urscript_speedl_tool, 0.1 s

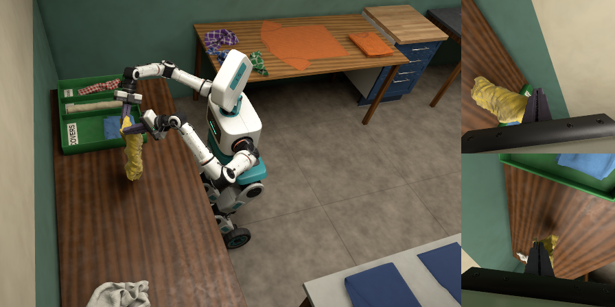R -374 1334 1316, -9 76 -64, 84 41 37, 2. L -303 1147 1099, -84 51 17, -50 -86 9, 2. Base. Camera 1606, 9 74 66, 99 -12 0

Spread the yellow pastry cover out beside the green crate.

speedl(in_tool([0.039, -0.093, -0.094, 0.38, 0.42, -0.13]), a=5) # right
rq_move(254) # right
speedl(in_tool([0.047, 0.003, 0.037, 0.08, 0.37, -0.22]), a=5) # left
rq_move(253) # left
set_base([0.000, 0.000, 0.00])
